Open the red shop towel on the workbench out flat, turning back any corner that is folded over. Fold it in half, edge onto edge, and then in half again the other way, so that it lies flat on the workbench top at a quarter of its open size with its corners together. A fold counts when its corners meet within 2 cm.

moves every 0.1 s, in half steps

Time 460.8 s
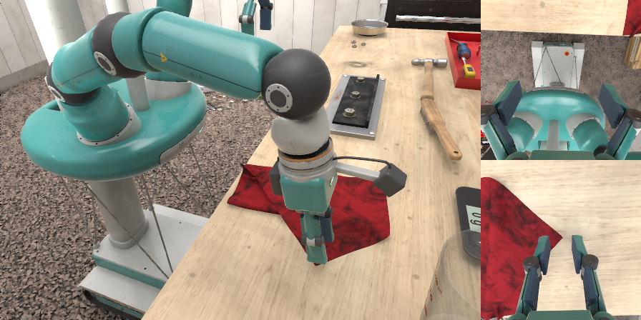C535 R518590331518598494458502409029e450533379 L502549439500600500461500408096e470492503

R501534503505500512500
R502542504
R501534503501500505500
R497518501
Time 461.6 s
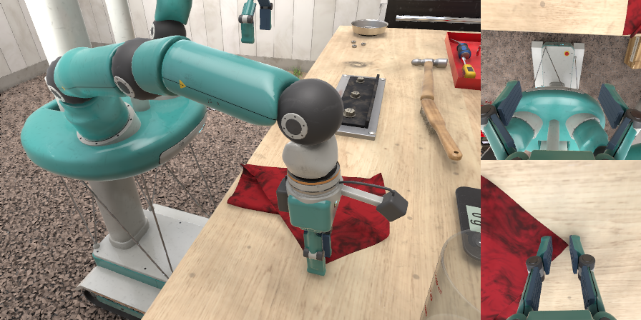C535 R518599332512599496458502409023e455542379 L502548439500600500461500408096e470492503

R502504508499500502491
R504504509
R504504509500500500494
R504506509
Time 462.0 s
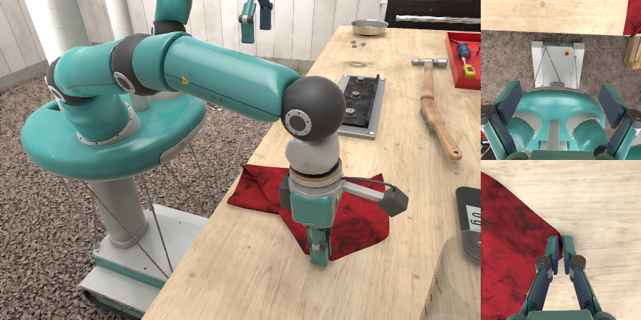C535 R519599334512599496458502409002e455540379 L502549439500600500461500408096e470492503

R504506509
hold
hold
hold
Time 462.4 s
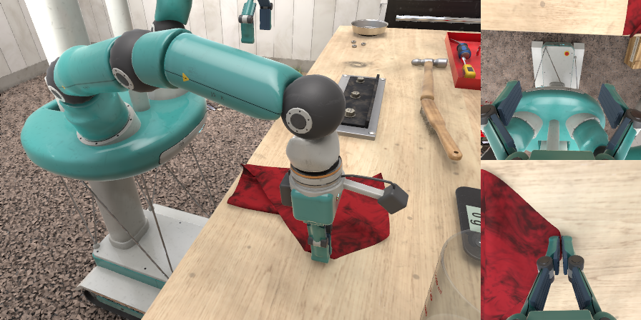C535 R520599335512599496458502409002e455539380 L502548439500600500461500408096e470492503

R503490506500502500500
R506472510
R512448516499506497500
R518434522500510493500
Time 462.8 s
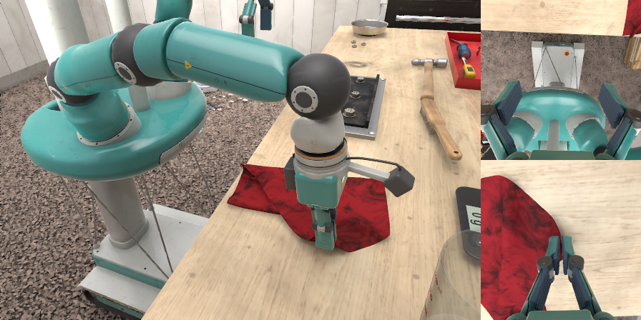C535 R522592337513599495455502411003e455537381 L502549439500600500461500408096e470492503

R527432537501516491500
R539436552502522489500
R551448564502528489500
R558462572504530489500
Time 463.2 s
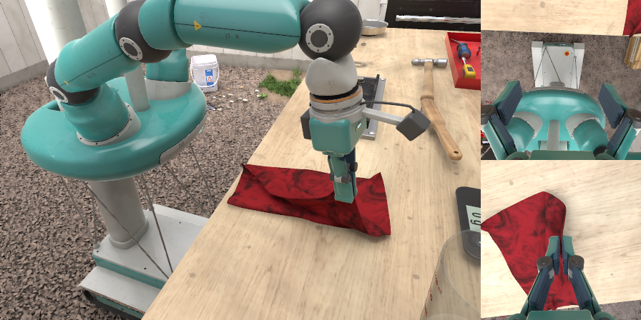C535 R531580349520598493440507420002e457530387 L502548439500600500461500408096e470492503

R562480577506532490500
R562492577506534490500
R563506575506534490500
R559520573505532491500
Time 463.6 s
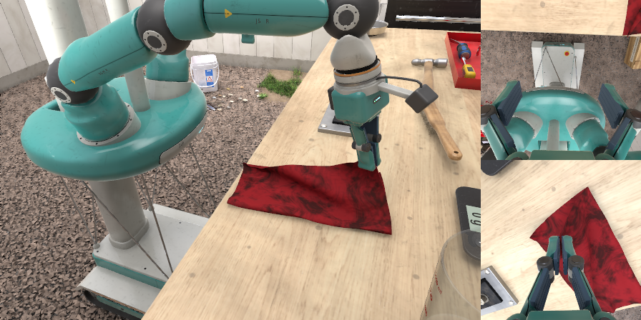C535 R545580366525596492423515438002e463530396 L502549439500600500461500408096e470492503

R554536566504528493500
R544550555504522493500
R531554539502514497500
R518550524501506498500
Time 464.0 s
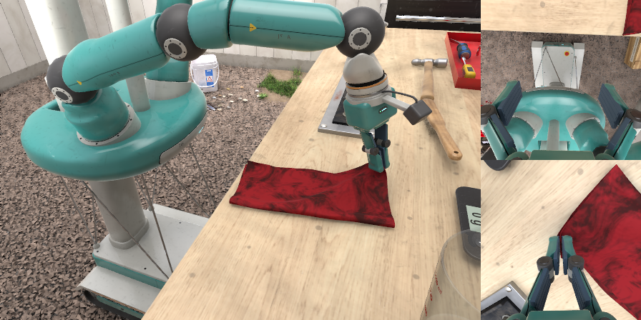C535 R553590376527596490416518449003e468535402 L502549439500600500461500408096e470492503

R511540513
R507530508
R502514504
hold
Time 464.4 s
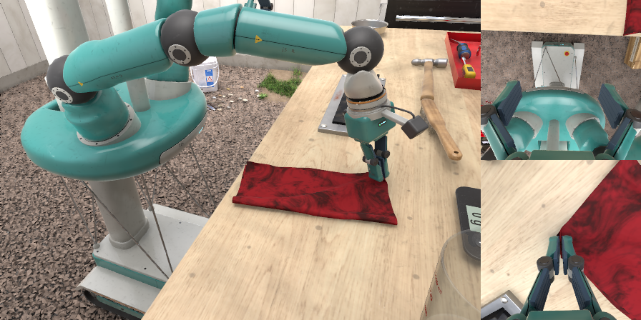C535 R555597378527596490416519450003e470538403 L502549439500600500461500408096e470492503

hold
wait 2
R497496501
hold
hold
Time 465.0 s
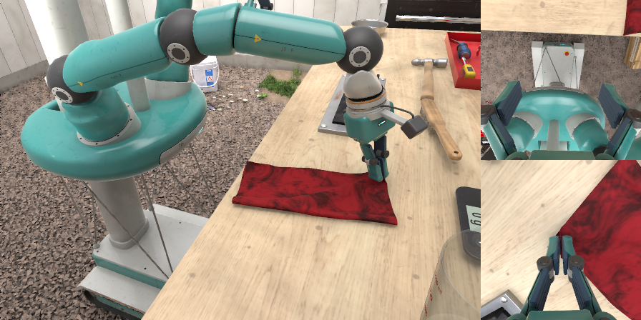C535 R555597378527596490416519450003e469537403 L502549439500600500461500408096e470492503

hold
R506496506499502497500
R513494510499502497512
R509492508
R503490502500498500525
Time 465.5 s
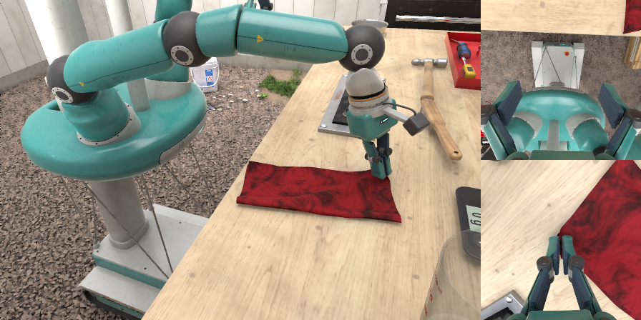C535 R557596379528595490415520450005e471539404 L502549439500600500461500408096e470492503

R500486500
R497486501
hold
hold
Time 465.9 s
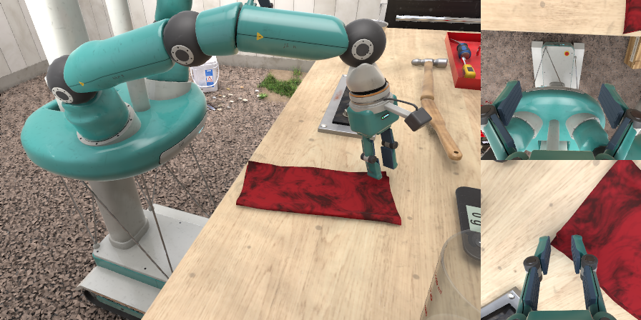C535 R556594379528595490416520450028e471539404 L502549439500600500461500408096e470492503

hold
R501504498486488504500
R504512498475478507500
R503512502481482505500
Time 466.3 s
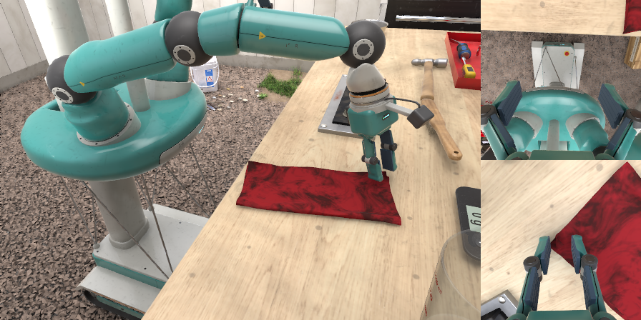C535 R557596379527595484420513441028e471539406 L502549439500600500461500408096e470492503

R502508501491494499500
hold
hold
hold
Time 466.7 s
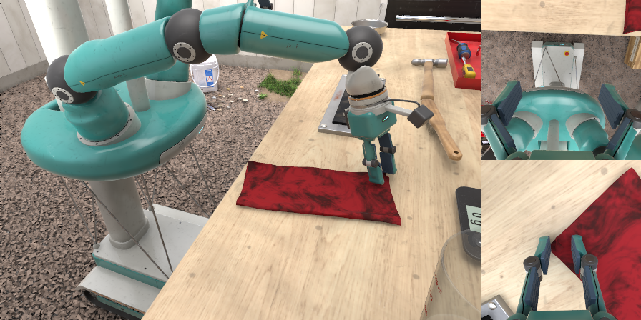C535 R557597379528594481422511439028e471538406 L502549439500600500461500408096e470492503

hold
R505498503501500498500
R510496506500500496500
R509498508
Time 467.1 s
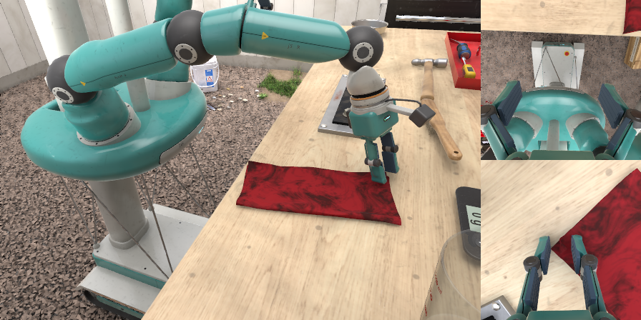C535 R559597380529594481422512439028e472539406 L502549439500600500461500408096e470492503

R508496507
R508494507497500498500
R508492507
R508490507498502496500
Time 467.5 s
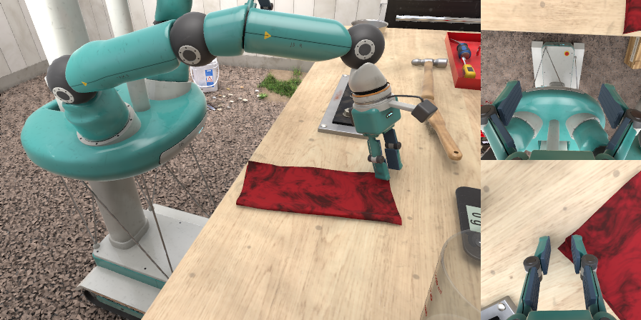C535 R560597381530593480422512439028e473540408 L502549439500600500461500408096e470492503

R508492507498502496500
R510494506495500497500
R511498509
R511502509498500496500
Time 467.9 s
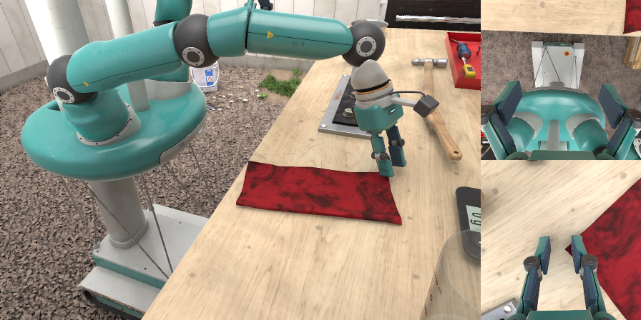C535 R563596383532592477422512439028e474541410 L502549439500600500461500408096e470492503

R508504507
R504502505498500499500
R501504503
hold
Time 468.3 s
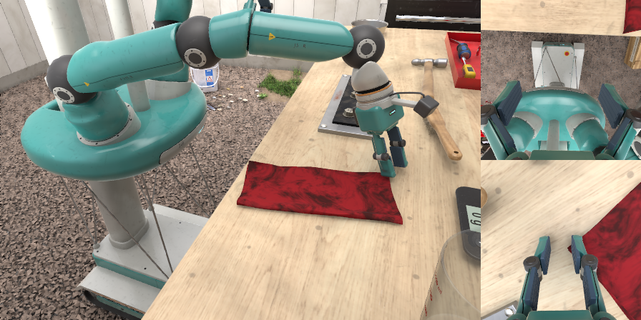C535 R564597383533591476422512439028e474542411 L502548439500600500461500408096e470492503

hold
R498494499
R497486498
R493474496
R489468496
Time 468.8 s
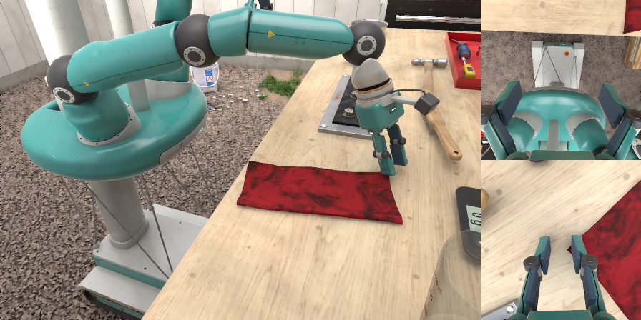C535 R563595383533591476422512439028e474541411 L502549439500600500461500408096e470492503

R490476497
hold
hold
R500498500
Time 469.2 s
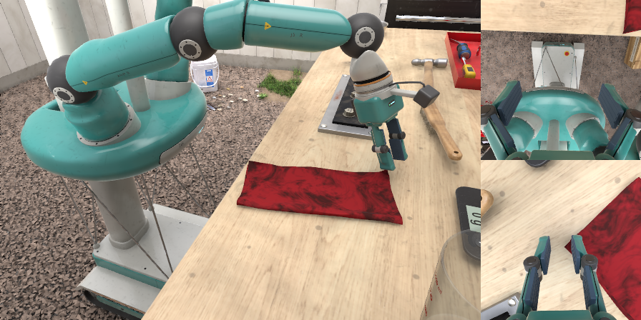C535 R562592382533591476422512439028e473538410 L502549439500600500461500408096e470492503

hold
hold
R486474501500502500500
R467454502502506501500
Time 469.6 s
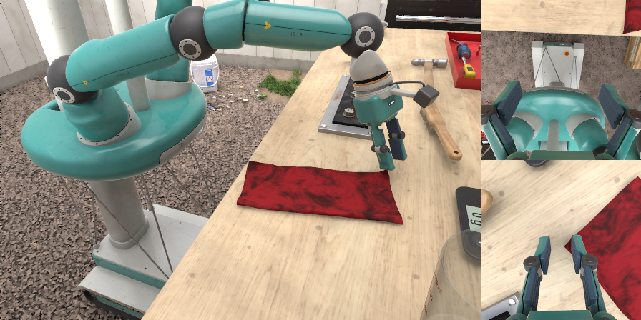C535 R562592382533591476422512439028e472536410 L502549439500600500461500408096e470492503

R432454502510518503500
R400470502515532506503
R382484501519542511500
R377492501523546513506
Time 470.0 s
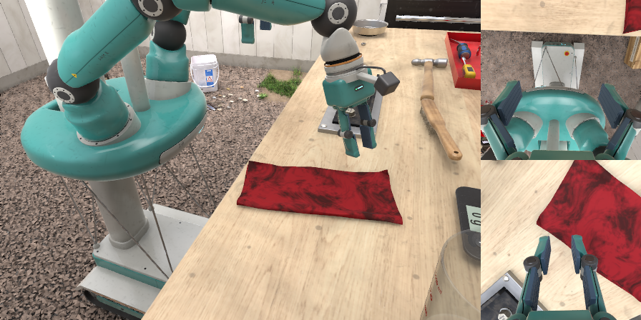C535 R543584383524595479410514458028e458516405 L502549439500600500461500408096e470492503

R374498502523546513500
R372498505521546512500
R375502504521546512500
R380506505521546512500
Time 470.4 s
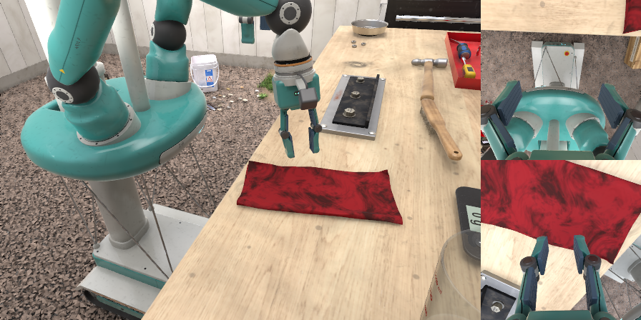C535 R516584383511599488401510493034e442504400 L502549439500600500461500408096e470492503

R391516502519538511500
R404520502516530509503
R426518504511522509500
R451514502508516507500
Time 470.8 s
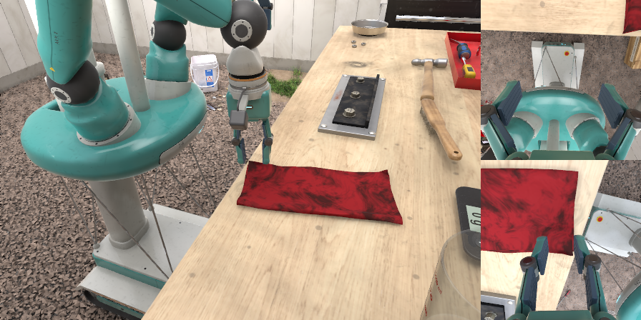C535 R497588384504600497401504516034e430498397 L502549439500600500461500408096e470492503

R474508501
R491502499502502501500
hold
hold
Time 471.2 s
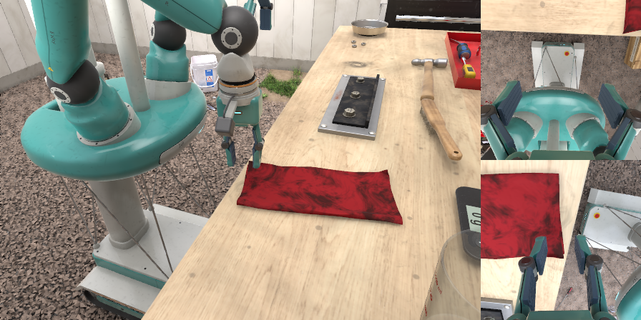C535 R492590384502600500402502521037e428498396 L502549439500600500461500408096e470492503

hold
hold
R499516490
R500536479
R500544479
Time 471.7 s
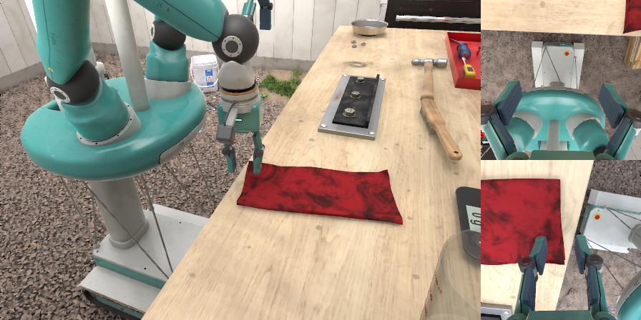C535 R492594381502600500402502521037e430500394 L502548439500600500461500408096e470492503

R501536487
R499522495
R501508498498498499490
R503504499
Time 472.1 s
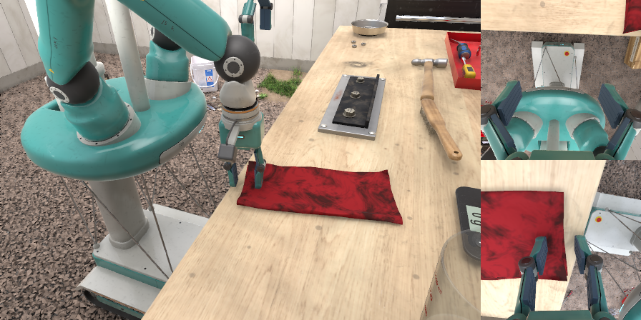C535 R493599380502600499402502520037e432502392 L502548439500600500461500408096e470492503

R508502498500500500481
R508502498
R505504499501500503486
R507504500
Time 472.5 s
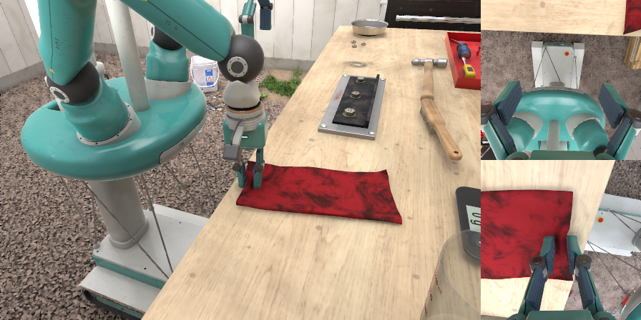C535 R494599379503600499402503520016e433503392 L502549439500600500461500408096e470492503

R507504500501500503493
R508504498500500500495
R510506499500500500500
hold
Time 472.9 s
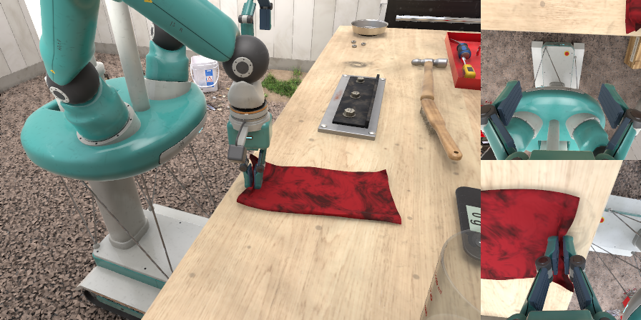C535 R496599379502600499402502520005e435504392 L502548439500600500461500408096e470492503

hold
hold
R504490500
R510472499500500500500
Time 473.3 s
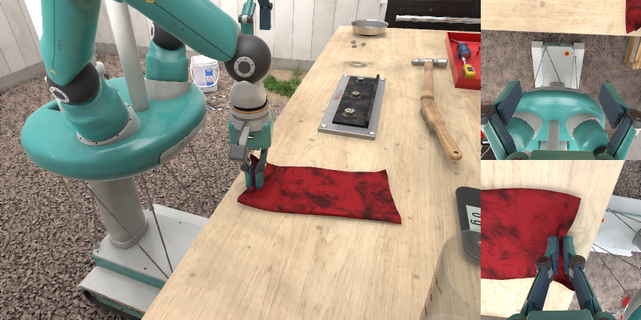C535 R497598379502600499402502520004e435504392 L502549439500600500461500408096e470492503

R517452498499500497500
R523438497499500495500
R539432492498500492500
R557434489497500489490
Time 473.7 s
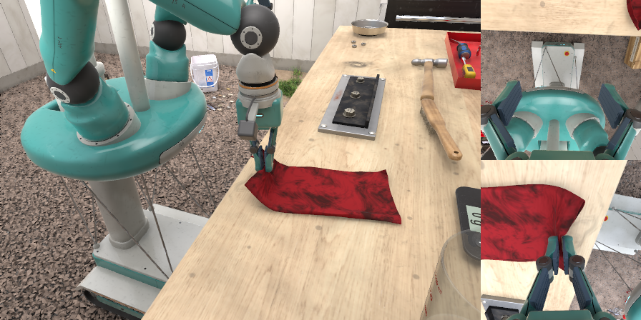C535 R501589378505600499402505520004e434502395 L502548439500600500461500408096e470492503

R573448485497500485500
R586462483497500482500
R592476481497500482500
R594488480495500481500
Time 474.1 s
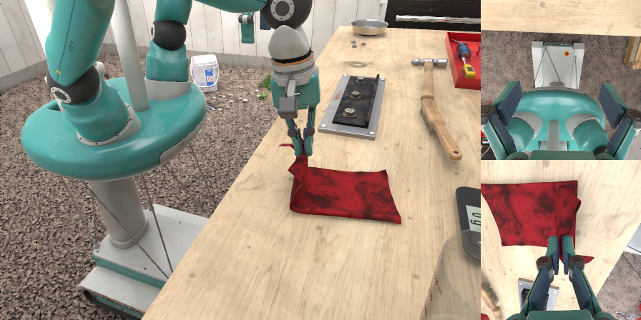C535 R521578374517598497404517520004e443507395 L502548439500600500461500408096e470492503

R594504480496500479500
R592520481496500479500
R582538482496500484500
R566550485496500486500
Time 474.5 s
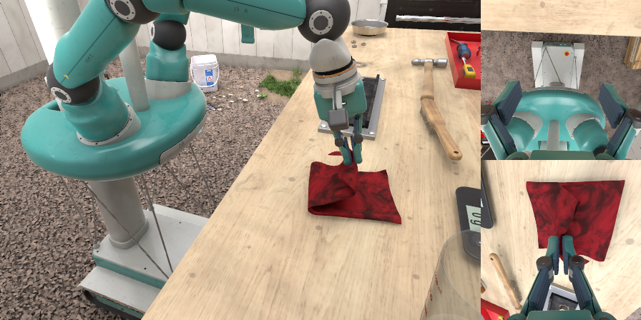C535 R540582370529595494407530519004e455519396 L502549439500600500461500408096e470492503

R545554489
R527550493499500495500
R514540496
R508528498
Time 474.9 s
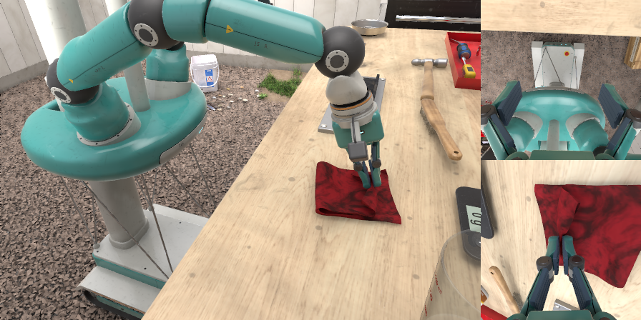C535 R548593368533594493408534519003e461528395 L502549439500600500461500408096e470492503

R503514499
hold
hold
hold
hold
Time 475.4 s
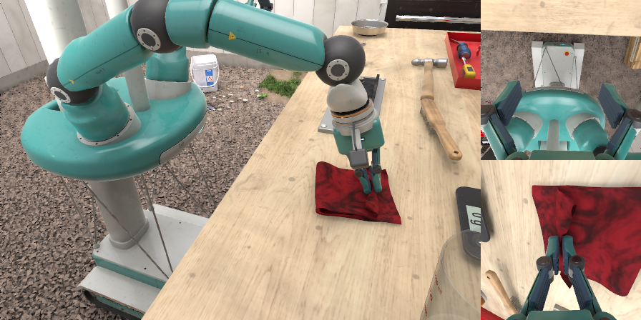C535 R548595368534594493408534519003e461529395 L502549439500600500461500408096e470492503

R499492502500500500514
R499486502500500500528
R499482502
R499484502
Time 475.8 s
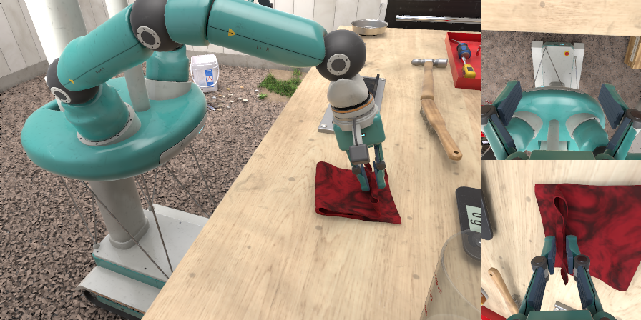C535 R548594368534594493408534519014e461528395 L502549439500600500461500408096e470492503

hold
R498494499
hold
hold
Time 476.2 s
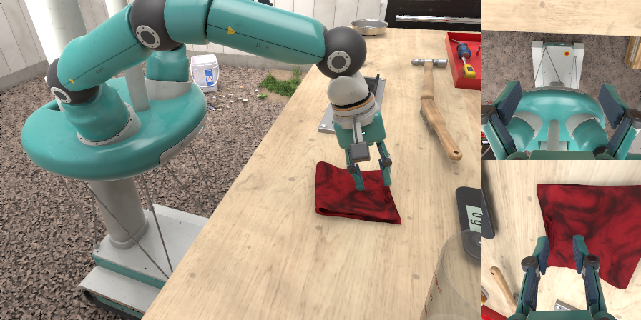C535 R548593368534594493408534519032e461528395 L502549439500600500461500408096e470492503

hold
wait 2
R494472503
R487448506500498500503
R474436513500490504500
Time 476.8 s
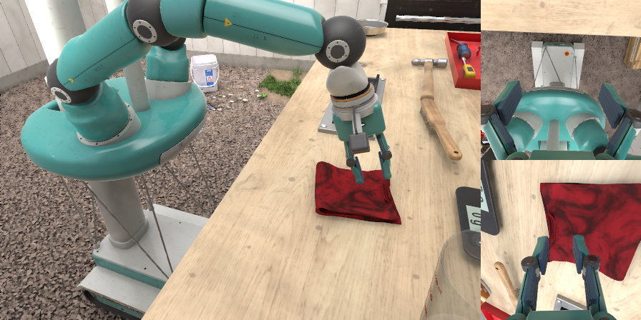C535 R547587369534594493408534518032e459525396 L502549439500600500461500408096e470492503

R462442515498480511514
R456452516497466517500
R455464518498456524514
R450470519496450528500
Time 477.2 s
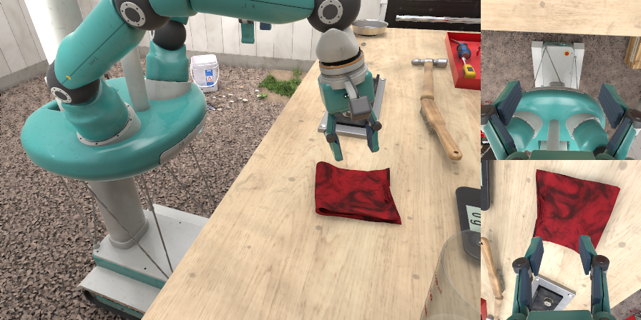C535 R538577372523597498403523495051e457520397 L502549439500600500461500408096e470492503

R444472521496448528517
R444472521498454524500
R451476518497460521518
R463482513497468517500
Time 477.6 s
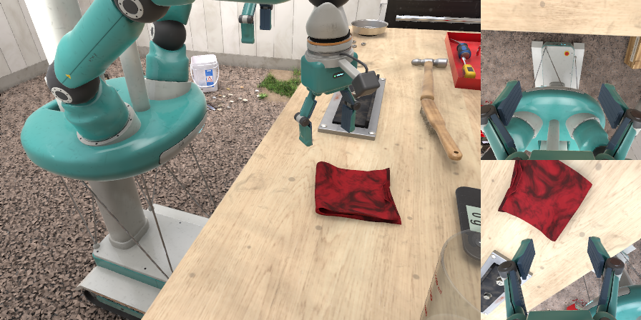C535 R527572376506600500408506461073e455517398 L502549439500600500461500408096e470492503

R473486510499478513500
hold
hold
R497498501500500500500
